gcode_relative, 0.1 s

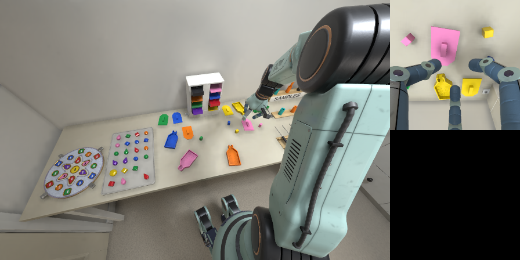R 410 -271 93, 16 -2 -99, 63 77 8, 47, tips 0 -31 147, 27 16 147, -27 16 147. Base. Camera 49 182 612, 57 -22 -79, -37 -93 0

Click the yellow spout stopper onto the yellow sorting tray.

G91 G1 X-1.0 Y3.0 Z-1.5 A-0.1 B0.3 C2.0 S46.4
